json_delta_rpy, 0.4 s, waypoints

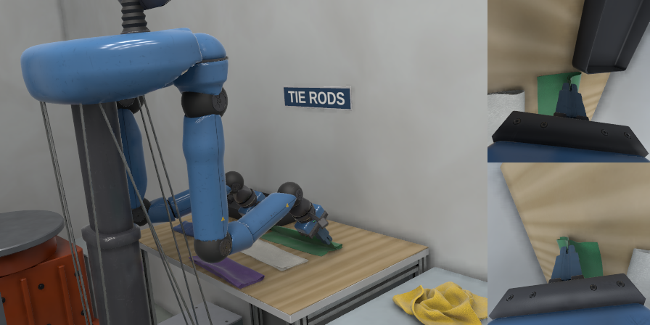R 503 -175 905, 60 0 -80, -80 0 -60, 3. L 491 89 906, 60 0 -80, 80 -1 60, 3. Base. Camera -685 -1379 1544, 58 78 -22, 79 -61 -9

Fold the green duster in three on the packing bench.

{"right": {"position": {"x": -18.0, "y": 0.4, "z": -12.5}, "rotation": {"roll": 0.0, "pitch": -5.0, "yaw": 0.0}, "grip": 0.00}, "left": {"position": {"x": -18.5, "y": -0.1, "z": -13.4}, "rotation": {"roll": -0.3, "pitch": -4.9, "yaw": 0.0}, "grip": 0.00}, "base": {"forward": -0.1, "left": 0.0, "turn_left": 0.0}}
